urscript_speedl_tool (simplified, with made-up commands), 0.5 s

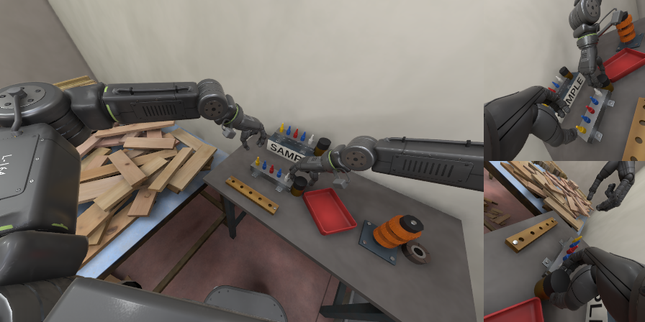R 201 446 324, 2 100 0, -80 2 60, 36, tips 13 14 104, 20 63 105, 6 63 105, -8 33 49, -18 33 44. L 36 341 387, 7 100 3, -91 8 -41, 27, tips 13 -19 104, 20 -59 105, 6 -59 105, -8 -34 56, -18 -33 50. Base. Camera 513, 0 73 68, 100 0 0

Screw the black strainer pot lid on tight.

right: speedl(in_tool([0.001, 0.000, -0.001, 0.00, 0.01, 1.70]), a=5)
right: rq_move(188)
right: set_thumb([0.002, -0.001, 0.001])
right: set_index([0.000, 0.000, 0.000])
right: set_middle([0.000, 0.000, 0.000])
right: set_ring([0.000, 0.003, -0.003])
right: set_little([-0.001, 0.004, -0.001])
left: speedl(in_tool([-0.001, -0.001, 0.000, 0.00, 0.00, 0.00]), a=5)
left: rq_move(168)
left: set_thumb([0.000, 0.000, 0.000])
left: set_index([0.000, 0.000, 0.000])
left: set_middle([0.000, 0.000, 0.000])
left: set_ring([0.000, 0.000, 0.000])
left: set_little([0.000, 0.000, 0.000])
set_base([0.000, 0.000, 0.000])
